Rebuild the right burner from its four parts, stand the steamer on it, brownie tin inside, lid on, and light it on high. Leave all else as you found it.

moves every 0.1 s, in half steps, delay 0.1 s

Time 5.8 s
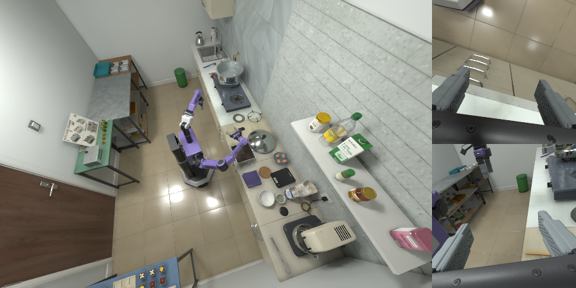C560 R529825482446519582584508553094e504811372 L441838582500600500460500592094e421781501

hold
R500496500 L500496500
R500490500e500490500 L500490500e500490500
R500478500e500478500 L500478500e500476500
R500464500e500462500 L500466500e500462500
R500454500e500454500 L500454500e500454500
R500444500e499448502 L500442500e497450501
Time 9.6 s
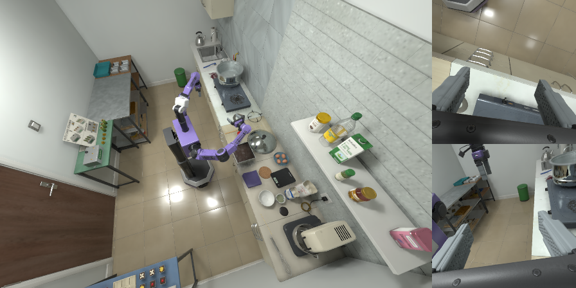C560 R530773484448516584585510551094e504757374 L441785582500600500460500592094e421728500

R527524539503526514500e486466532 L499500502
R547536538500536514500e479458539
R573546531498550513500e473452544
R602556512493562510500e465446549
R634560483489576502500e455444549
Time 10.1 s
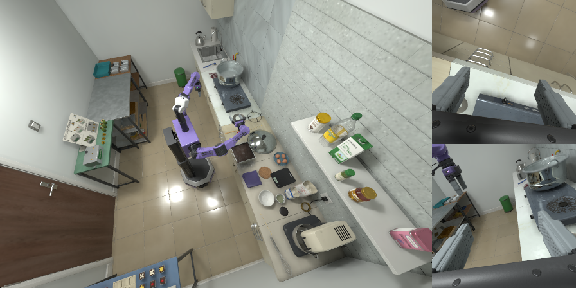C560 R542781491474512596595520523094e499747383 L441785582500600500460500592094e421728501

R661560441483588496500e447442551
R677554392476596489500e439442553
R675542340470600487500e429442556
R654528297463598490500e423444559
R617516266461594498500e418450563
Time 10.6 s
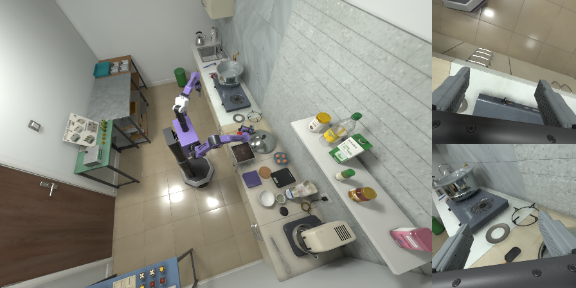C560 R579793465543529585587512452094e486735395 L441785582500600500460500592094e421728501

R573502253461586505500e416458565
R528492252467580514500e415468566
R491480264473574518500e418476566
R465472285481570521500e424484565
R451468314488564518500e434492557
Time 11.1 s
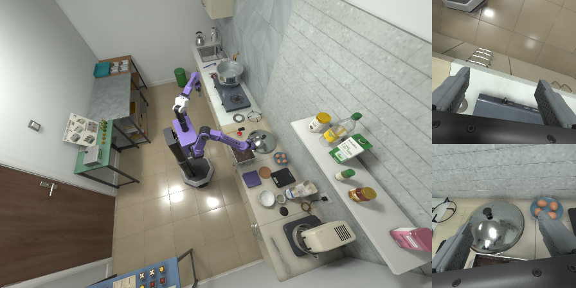C560 R585791411578551537543501410094e468728409 L441785582500600500460500592094e421728501

R446468346493554514500e444498549
R450470380496544509500
R461476414498534506500
R473484446498522503500
R486494474499512502500
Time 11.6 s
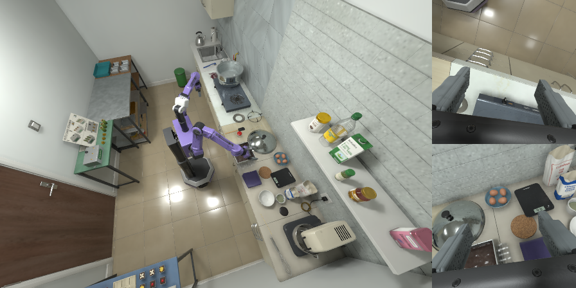C560 R575784386582557510512500401094e458727416 L441785582500600500460500592094e421728501

hold
hold
hold
hold
R503506499499500502500
R510514499496500502500e511498491
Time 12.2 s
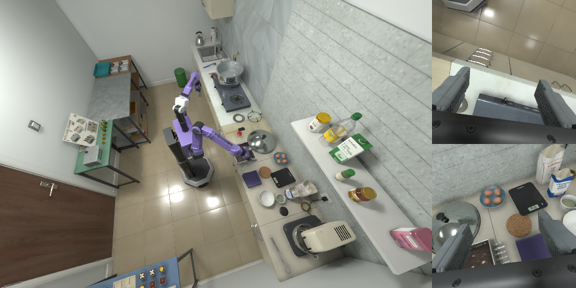C560 R574784384582557508510500400094e458727417 L441785582500600500460500592094e421728501

R517528499495500504500e519496479
R526542500492500504500e525496469
R532554502489500505500e534498460
R540562505485500504500e540500450
R544566510482500505500e546502442
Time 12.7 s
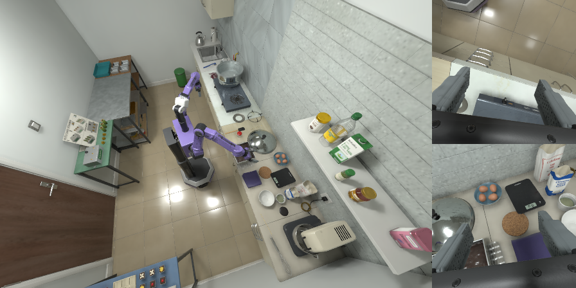C560 R580794385580561504510493401094e464727410 L441785582500600500460500592094e421728501

R548568515482500502500e553506432
R552564520481500499500e555512424
R555558522482500495500e559520414
R557546526482502491500e561528408
R558532524486506486500e561536401
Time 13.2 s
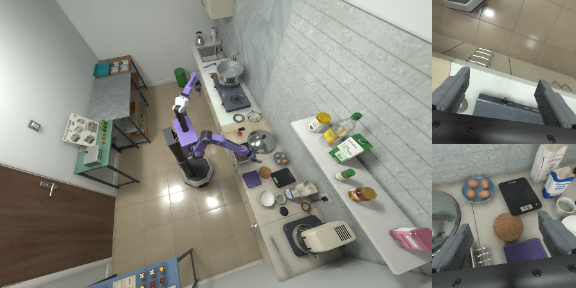C560 R592808389580560495509479403094e477730393 L441785582500600500460500592094e421728501

R559512520486510481500e558548394
R557494509491516477500e555558392
R552476491495522475500e548568395
R544464469499530473500e541574398
R535456444502540475500e534580402
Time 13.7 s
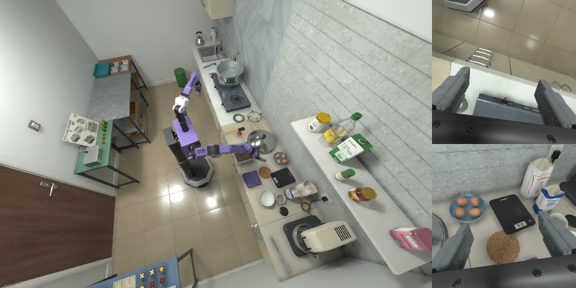C560 R604807389587546479492472404094e489743370 L441785582500600500460500592094e421728501

R521454418508548477500e527586408
R506458393512554482500e519588414
R491468376515558484500e510590420
R474480365519562489500e503586430
R460494361522562493500e498584438
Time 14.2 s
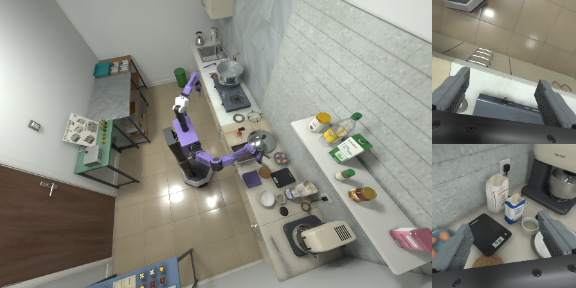C560 R605799366577538448450484415094e493763351 L441785582500600500460500592094e421728501

R451506364523560498500e492578447
R444518374523556501500e489572455
R441524386522552503500e488562463
R443528405521546504500e487550472
R449528425519538503500e488544478
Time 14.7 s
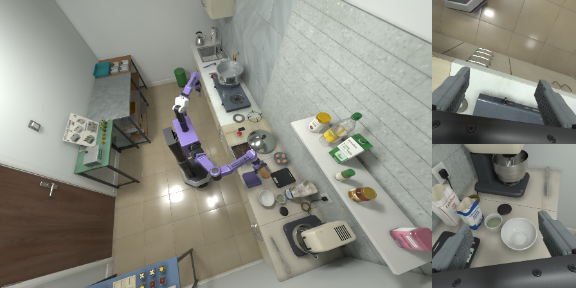C560 R593803338550550429419497442094e490779340 L441785582500600500460500592094e421728501

R459522446515528503500e491532484
R473514465509518501500e492518490
R485508483503510502500e498510496
R494502494e500502500
hold
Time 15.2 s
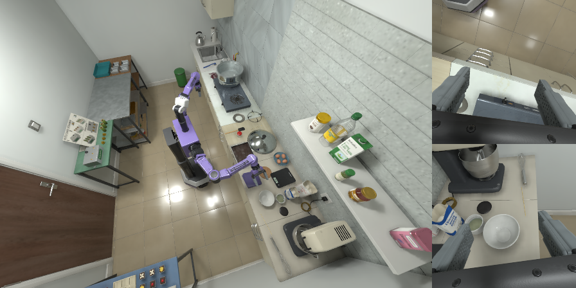C560 R587806330538556427411500453094e489784338 L441785582500600500460500592094e421728501

hold
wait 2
L502502501
L512512503498500499500
L534534506494498494500
L559560508491496489500e508498539
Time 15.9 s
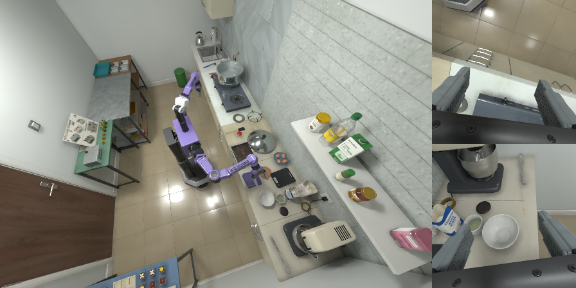C560 R587806330538556427411500454094e489783338 L443787583501600499460502591094e421728502

L585588509487494484500e510498557
L609614502482490481500e514502574
L629636490476484475500e518510589
L646652472471478471500e518520603
L656660452464468467500e516528614
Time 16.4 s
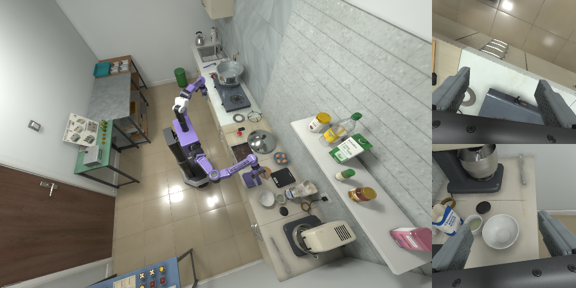C560 R587806330538556427411500453094e489783338 L468813581517597484453522585094e425730519

L661660434458458465500e514540624
L661650417453446466500e508552630
L655632408449436469500e501566633
L644608406444426472500e489578632
L630582416438416478500e480590628
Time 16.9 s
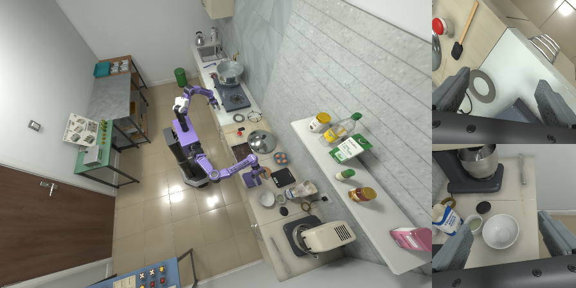C560 R587806330538556427411500453094e489783338 L500844565546582466436557551094e428742548

L612556435435408486500e467600622
L592534463434402495500e454606613
L569518493433400504500e443608601
L544510520431402510500
L519504544433404513500
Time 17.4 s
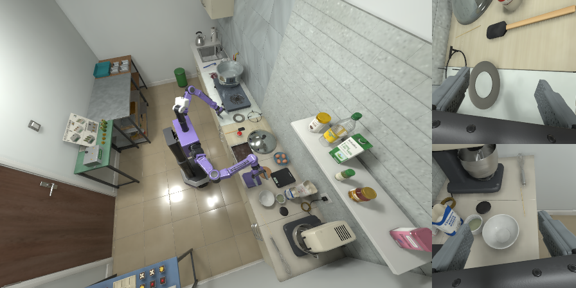C560 R587806330538556427411500453094e489783338 L523855555573563475432565467094e420765571

L495502559436410517500e418602558
L475500570439416520500e412594545
L461500573443426520500e421576529
L454502570451436520500e427564519
L450502561459446518500e440550511
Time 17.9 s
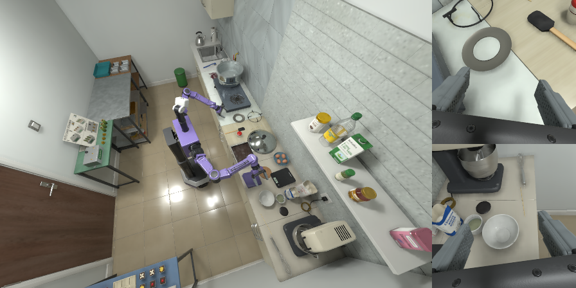C560 R587806330538556427411500454094e489783338 L519856568574567494469526408094e402784581

L452502550466456516500e443540506
L459500540472466513500e456526502
L470500528482476509500e471516500
L483500515489486505500e486510500
hold
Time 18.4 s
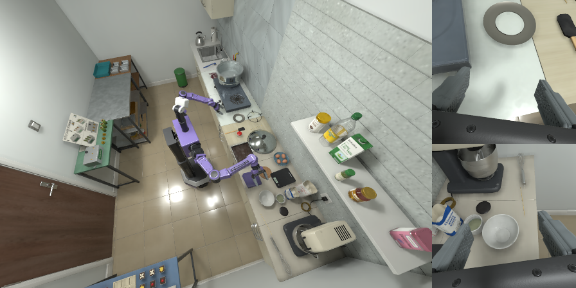C560 R587806330538556427411500453094e489783338 L510856578567574498496501400094e393790582

hold
L500500500
hold
hold
R494514542501484503500
R487528585501466503500
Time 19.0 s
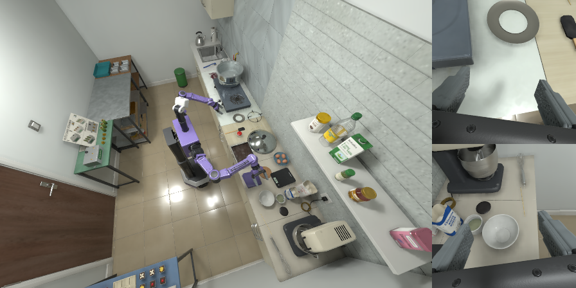C560 R587806330539556427412500453094e488784338 L510856579567574498498500400094e393791582

R482538618499452504500
R481536622501450506500
R481536622500450507500
R481538622500450507500
R480540624500450507500
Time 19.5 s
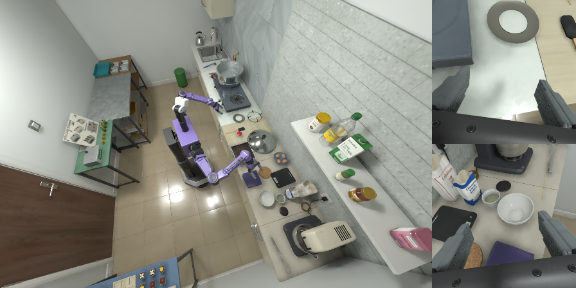C560 R583814356559558444434496425094e485791334 L510856579567574498498500400094e393791582

R479540625501448506500
R478538624501448506500
R478538624501448506500
R478538624502450508500
R476540626502450508500e517484511
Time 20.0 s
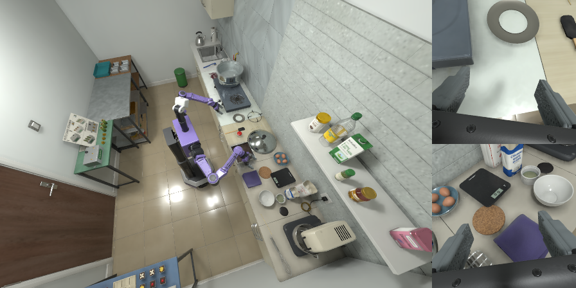C560 R579823384574561470468494406094e486791335 L510856579567574498498500400094e393791582

R475540628502450508500
R474540627501448506500
R474538627501448506500
R472540625501448506500
R471540627503448507500
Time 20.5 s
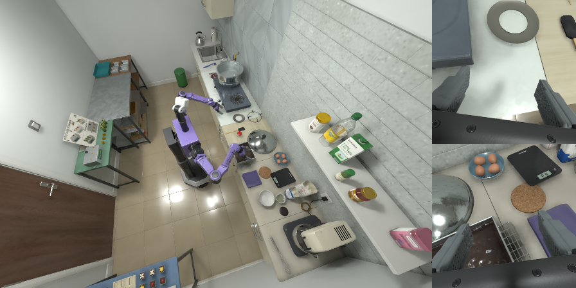C560 R573831412576565500506492400094e492785340 L510856579567574498498500400094e393791582

R471538627502448508500
R471538627502448508500
R470538624501448506500
R468538625501448506500
R470536617501452506500
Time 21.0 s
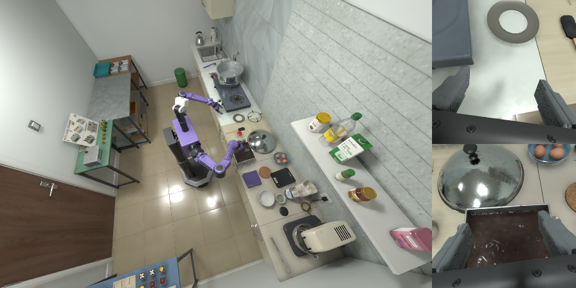C560 R567840440567568528544494410094e501778351 L510856579567574498498500400094e393791582

R479524582501466506500
R490512541
hold
hold
hold
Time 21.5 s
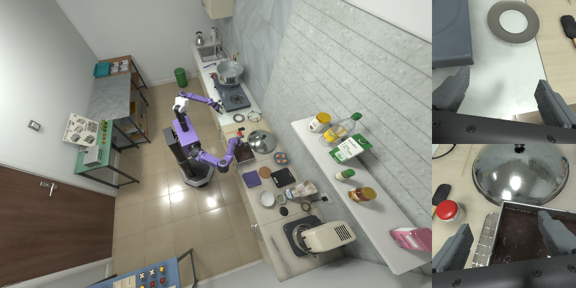C560 R564844454559570540560495420094e505777357 L510856579567574498498500400094e393791582

B501500500
B509500498
B523500493
B539500489
B551499485
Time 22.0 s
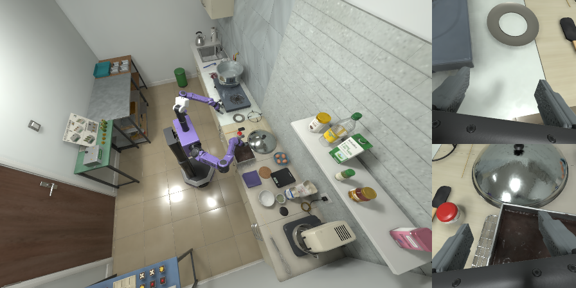C560 R568843454560569540559495420094e512777359 L515855580568574498497500400094e402791585

B557499484
R504504501 B555499485
B547499488
B534500491
B517500496
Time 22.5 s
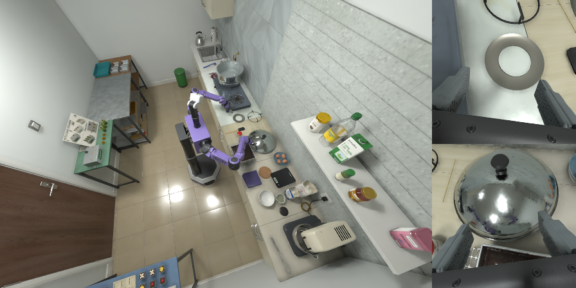C560 R596845456561570537555496417094e530777363 L550857584567574494491500400094e433791595

B505500494
B501500483
B503500468
R502502497 L505500496 B505500454
B507500442
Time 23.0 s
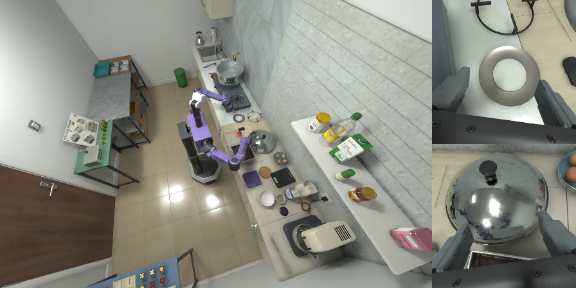C560 R596844447564570533550495413094e525777357 L558856578567574490485500401094e446791596

R503502495 B508499434
L499498497 B509499427
B509499423
B509499422
B509499424
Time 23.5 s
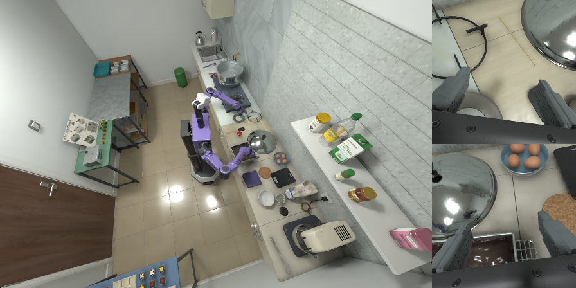C560 R592844404570570514524496403094e499777339 L592856541561574472458500409094e486791590

B509499429
B508499437
B506499447
B504499459
B503500472
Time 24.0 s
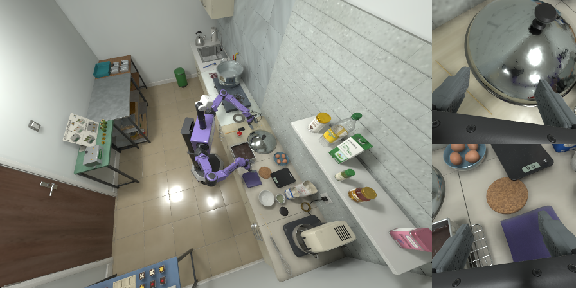C560 R580844374571570499503496400094e476777330 L609856507554574460440500420094e516791578

R501500503 L499500504 B502500486
R502500504 L498500506
hold
hold
hold
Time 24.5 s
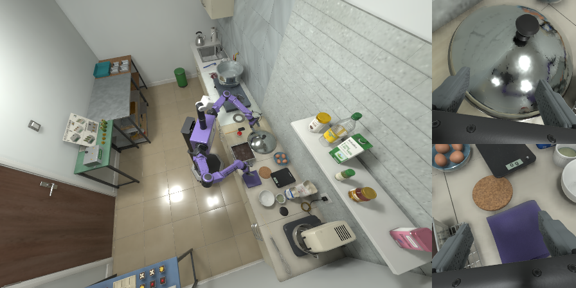C560 R579844371571570497500496400094e474777329 L611856504553574458438500422094e519791577

R500500500
hold
hold
hold
hold
